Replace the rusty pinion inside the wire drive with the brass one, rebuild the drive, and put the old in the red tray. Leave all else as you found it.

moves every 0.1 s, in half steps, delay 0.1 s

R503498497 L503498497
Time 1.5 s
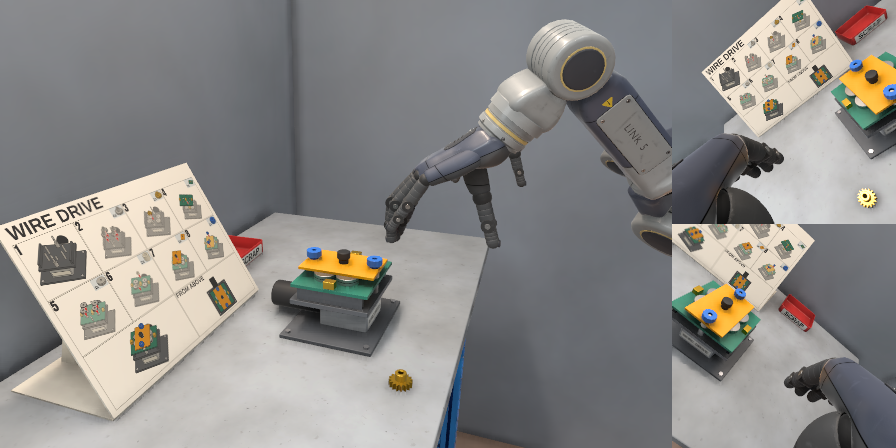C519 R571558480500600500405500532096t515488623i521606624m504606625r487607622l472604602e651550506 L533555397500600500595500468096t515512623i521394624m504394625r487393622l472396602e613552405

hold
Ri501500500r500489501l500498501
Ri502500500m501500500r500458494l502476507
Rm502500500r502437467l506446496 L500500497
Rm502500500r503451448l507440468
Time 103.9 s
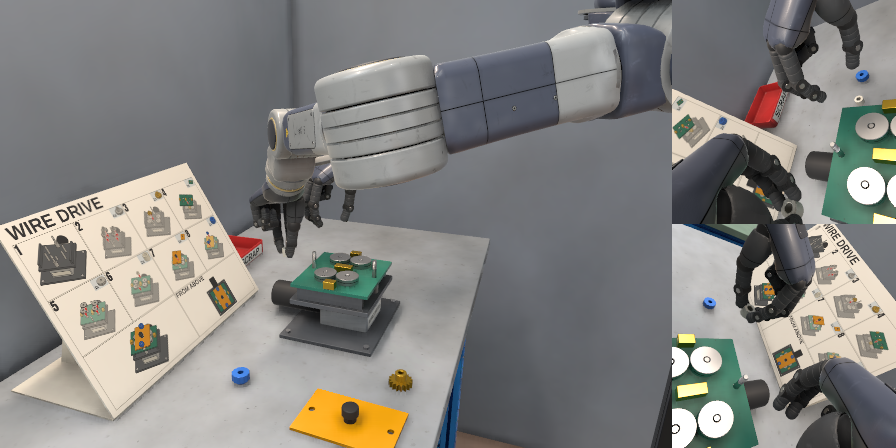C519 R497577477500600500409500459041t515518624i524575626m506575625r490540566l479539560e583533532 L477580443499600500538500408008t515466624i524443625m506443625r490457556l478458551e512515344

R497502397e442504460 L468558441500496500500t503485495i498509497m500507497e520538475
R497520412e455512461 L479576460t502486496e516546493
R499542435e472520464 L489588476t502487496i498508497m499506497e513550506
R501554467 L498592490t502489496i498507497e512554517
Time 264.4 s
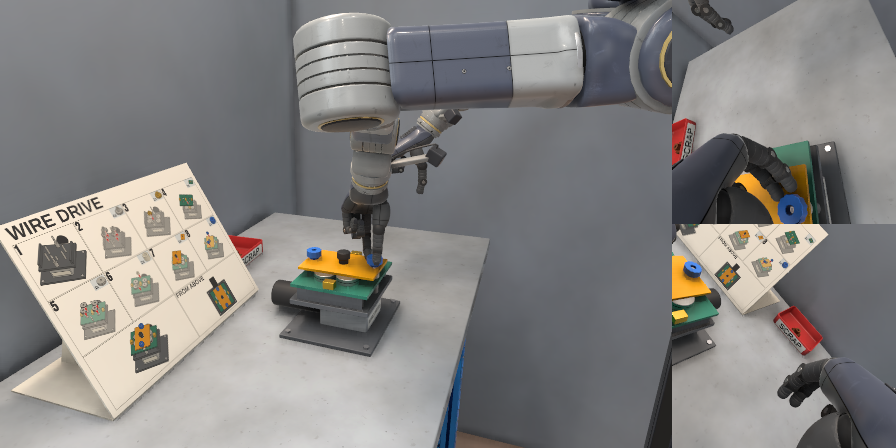C519 R535573521500600500400500501070t515505624i524589625m507589625r490540566l479539560e632498547 L517586456505597478522477405028t516475625i524432625m506432625r490459563l478461559e503507370

L500500497500404500500r500500502
L498498496502396501500e501524537
L497500495502388501500r500501501
L497500495500384500500m500499500r500501501e506532559
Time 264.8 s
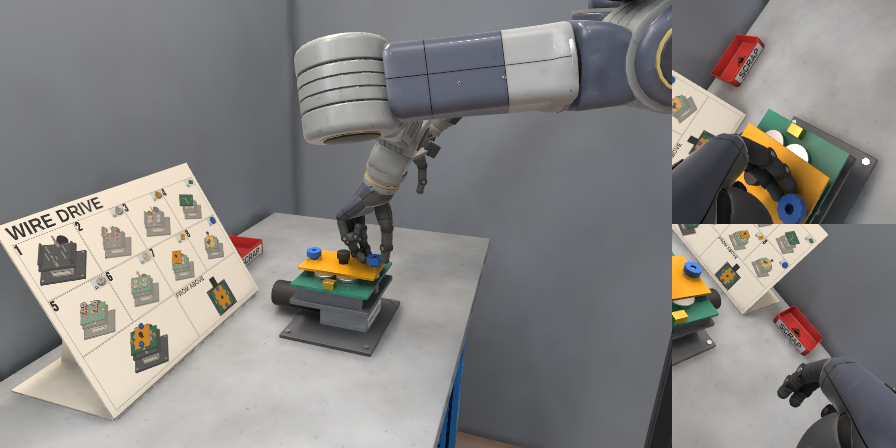C519 R535573521500600500400500501070t515505624i524589625m507589625r490540566l479539560e632497547 L517586456519597488581478446027t516475625i524432625m506433625r490459565l478461560e503513376

L499502494498382499500
L501500493498382499500e513536563
L505500491500382500500
L506502492500384500500e519540549
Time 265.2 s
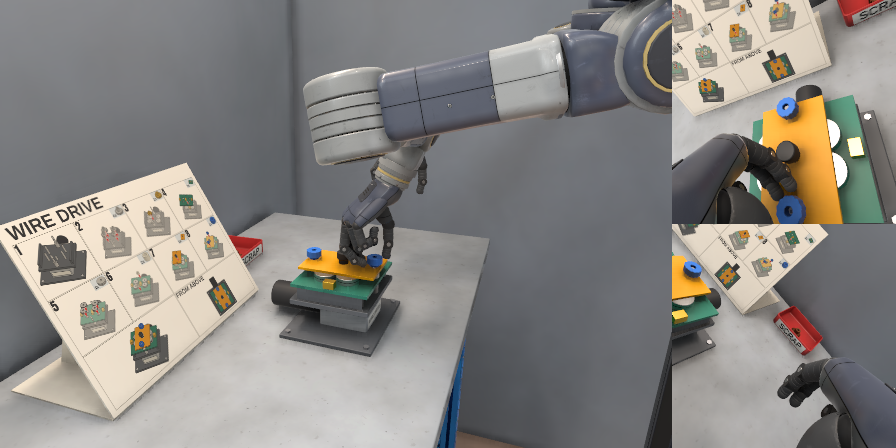C519 R535573521500600500400500501070t515505624i524589625m507589625r490540566l479539560e632497547 L516586456520597510589477540028t515475625i524432625m506432625r490460566l478461560e506521388

L506504492498392499500e520536542
L505502494498432499500
L504500495
hold
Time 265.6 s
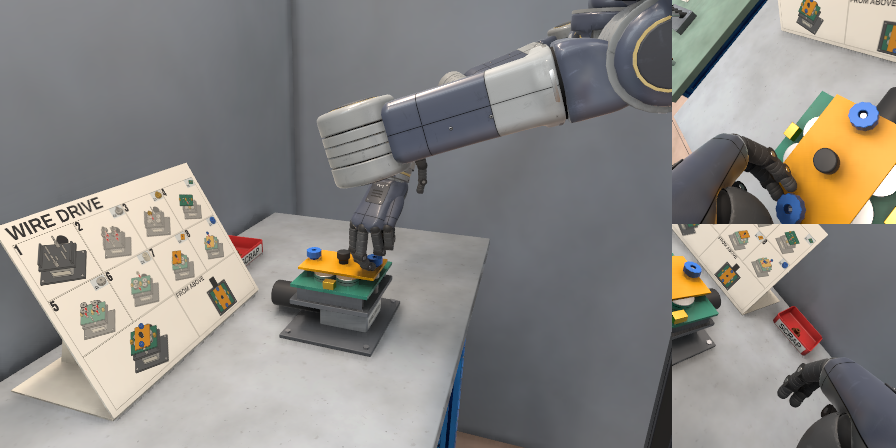C519 R535573521500600500400500501070t515505624i524589625m507589625r490540566l479539560e632497547 L517587456513597518557478579028t515475625i524432625m506432625r490460566l478461560e509526394

L501498498500500500500
L501500498
Lt500494499i500503500m500504500
Li500504500m500505500
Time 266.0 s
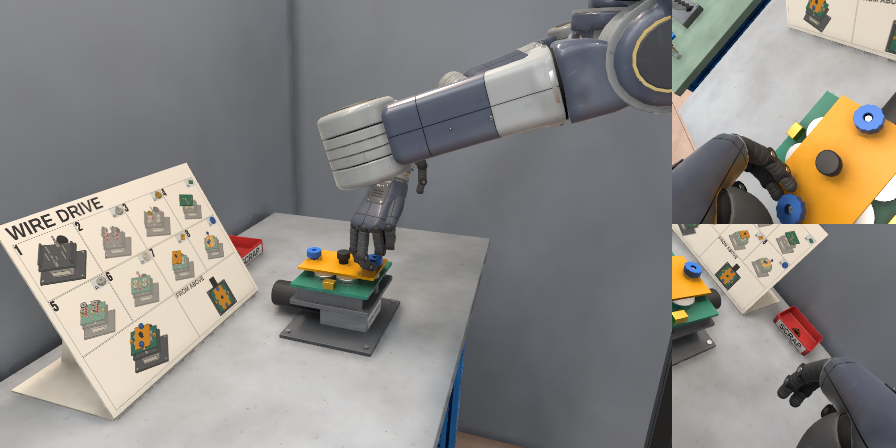C519 R535573521500600500400500501070t515505624i524589625m507589625r490540566l479539560e632497547 L517587456513597518557478579028t515475625i524432625m506432625r490460566l478461560e509526394

Lt500497500i500504500m500505500
Lt500499500i499500500m500501500
Lt500490497i499503499m500503498r500500499l501500499
Lt501481494i499507498m500507497r500500497l501500497
L500498497500508500500t502476492i499510497m500510496
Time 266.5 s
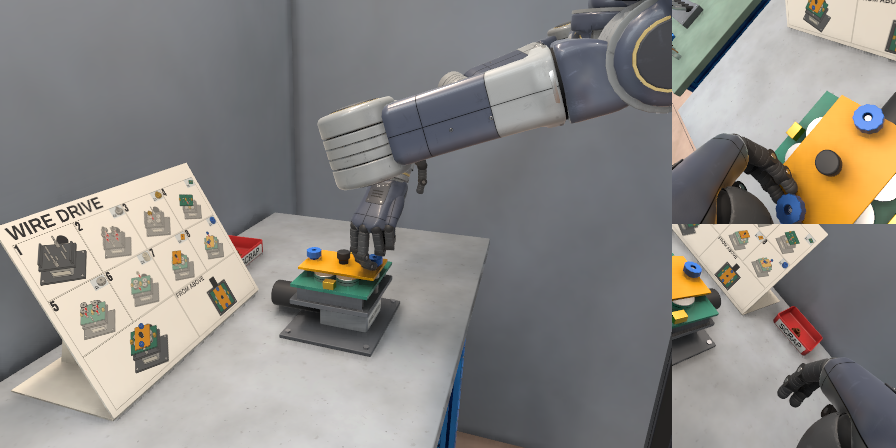C519 R535573521500600500400500501070t515505624i524589625m507589625r490540566l479539560e632497548 L517587456513597518557478579022t515472624i523435625m506435625r490460565l479461559e509526394

L498498499500550500500r500500497l501500497
L497498500500594500500i498511497m499510496r500500497e483466470
L497498500500612500500l500500498
L497498500500614500500r500500497l500500498e481456451
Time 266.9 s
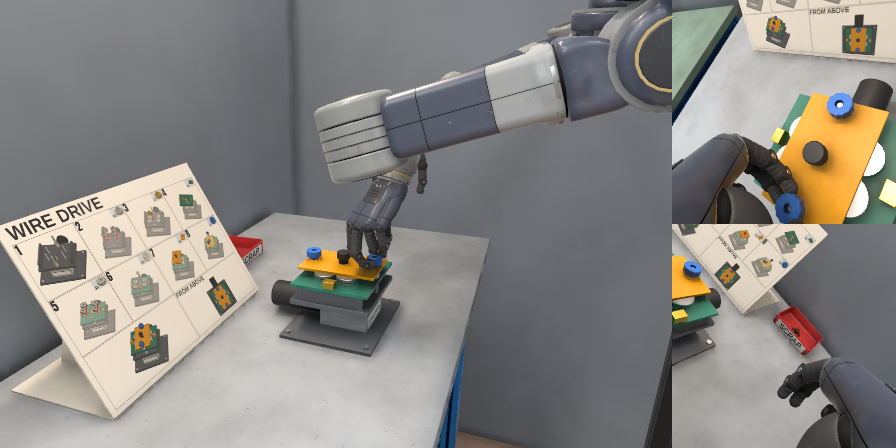C519 R536573521500600500400500501070t515505624i524589625m507589625r490540566l479539560e632497548 L517587456521598507591478534020t516471624i523435625m505436625r490460561l479461555e506521388

L499498502501616498500
L500498503501616498500r500499497l500499498e488462441
L502498504500616500500
L503498503500616500500e495464449
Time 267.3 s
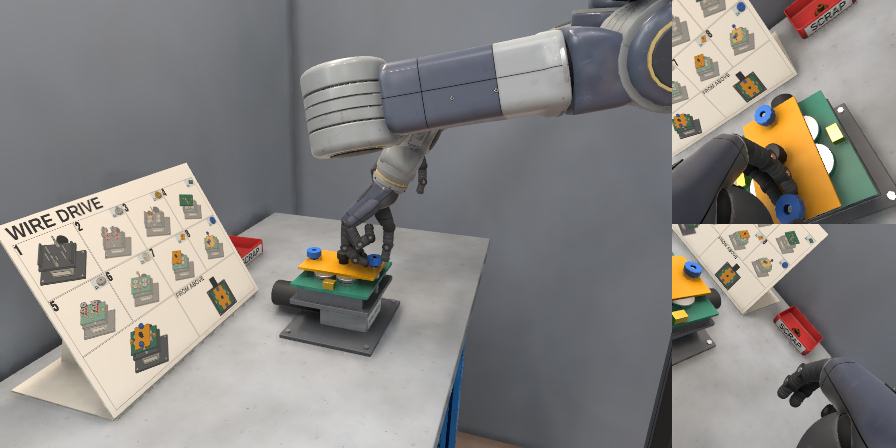C519 R536573521500600500400500501070t515505624i524589625m507589625r490540566l479539560e632498547 L517587456521597490589477460020t516471624i523435625m505437625r490460558l479460553e503512377

L503498503501608498500t500477492m501508497r499499499l500499499e496456463
L504498501501598498500e497458475
L504498501501590498500
L504498501501586498500r500498499l500499499
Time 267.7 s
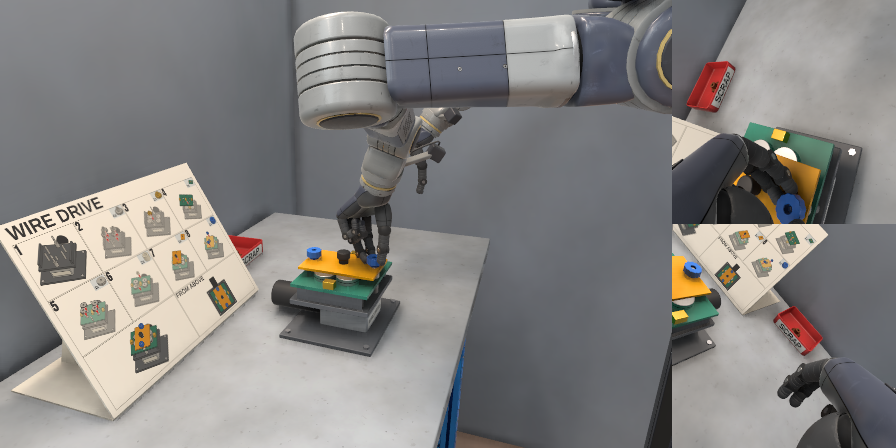C519 R535573521500600500400500501070t515505624i524589625m507589625r490540566l479539560e632498547 L517587456507597478533477409020t516471624i523435625m506436625r490459557l478459552e503504371

L504498498501584498500e501506493
L504498498501584498500
L506498499500586500500
L506498499500588500500
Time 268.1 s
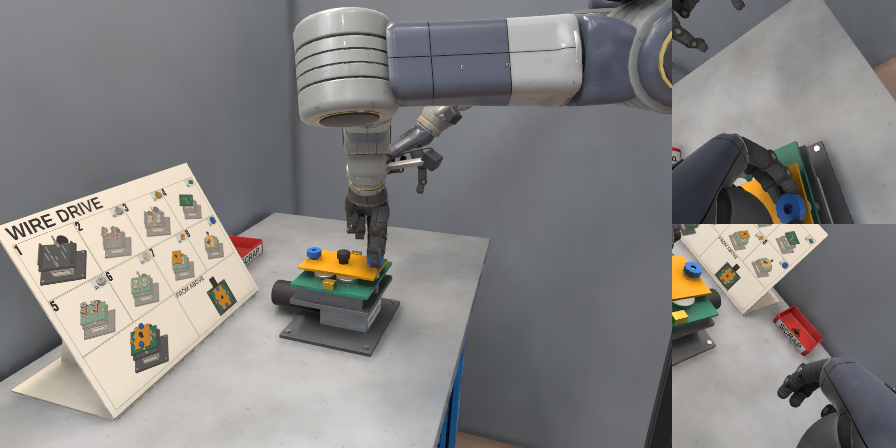C519 R535573521500600500400500501070t515505624i524589625m507589625r490540566l479539560e632498547 L517587456493597478472477407020t516471624i523435625m506436625r490457556l478458551e503508371

L505498497500598500500
L505498497498608499500
L504500495498612499500e503516559
L505498494500616500500
